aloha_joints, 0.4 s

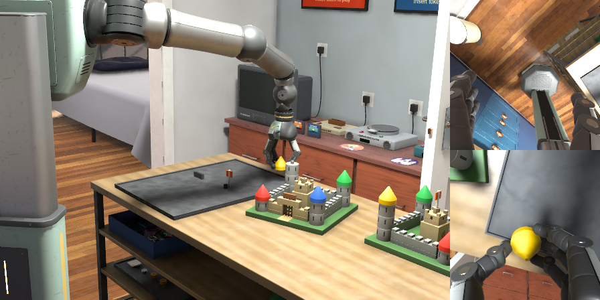R joints 71 62 -93 48 -69 7 8, 503 -628 68, 0 1 -100, 34 94 1, 36, tips 0 -26 144, 23 19 146, 0 28 147, -23 13 144. L joints 143 38 -130 108 -76 36 -120, 500 252 424, 0 0 -100, 0 -100 0, 126, tips 0 76 145, 23 -74 147, 0 -74 147, -23 -74 147. Torso joints 856. Base. Camera -1348 -641 613, 96 10 -26, 11 -99 1
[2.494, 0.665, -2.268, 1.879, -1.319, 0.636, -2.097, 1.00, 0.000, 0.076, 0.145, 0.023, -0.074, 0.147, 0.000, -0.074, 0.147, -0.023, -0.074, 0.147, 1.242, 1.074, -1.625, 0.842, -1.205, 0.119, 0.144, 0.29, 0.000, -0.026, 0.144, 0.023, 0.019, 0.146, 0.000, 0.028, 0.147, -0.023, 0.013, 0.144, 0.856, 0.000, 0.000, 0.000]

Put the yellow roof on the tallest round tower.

[2.492, 0.664, -2.269, 1.876, -1.318, 0.636, -2.100, 1.00, 0.000, 0.076, 0.145, 0.023, -0.074, 0.147, 0.000, -0.074, 0.147, -0.023, -0.074, 0.147, 1.295, 1.368, -1.564, 1.202, -1.315, 0.062, 0.126, 0.17, 0.000, -0.006, 0.137, 0.023, 0.008, 0.142, 0.000, 0.008, 0.141, -0.023, 0.011, 0.143, 0.856, 0.000, 0.000, 0.000]
